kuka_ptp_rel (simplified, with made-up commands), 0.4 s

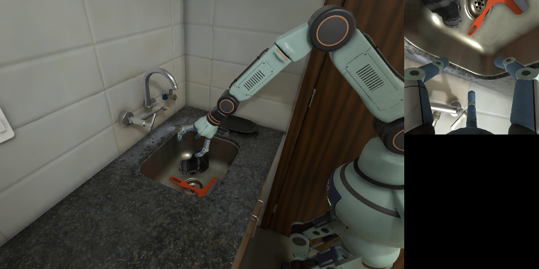R joints -2 35 101 2 4 -84, 634 20 925, 54 2 -84, 9 99 8, 95, tips 0 -56 147, 48 28 147, -48 28 147. Torso joints 289. Camera 370 712 1480, 25 -78 -57, -95 -32 2

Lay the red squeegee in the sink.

PTP_REL {A1 0.07, A2 -0.40, A3 0.64, A4 4.11, A5 -0.75, A6 -4.08}
GRIP(95.8)
